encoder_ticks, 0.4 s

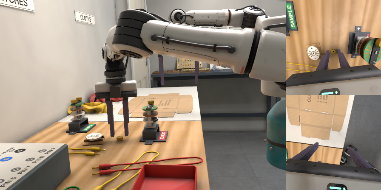R joints 121 36 -112 77 -66 93 -77, 529 -243 152, 0 0 -100, -91 -41 0, 128. L joints 104 15 -111 63 -70 82 -12, 575 107 30, 0 0 -100, -83 -55 0, 34. Torso joints 253. Base. Camera 15 770 294, 56 -81 -17, -83 -56 -6
3424,2457,774,2924,1302,3109,1172,128,3233,2213,789,2760,1251,2978,1907,34,253,0,0,2048

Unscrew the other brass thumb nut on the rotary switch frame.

3424,2457,774,2925,1302,3108,1172,128,3277,2205,846,2744,1260,3061,1434,34,254,0,0,2048
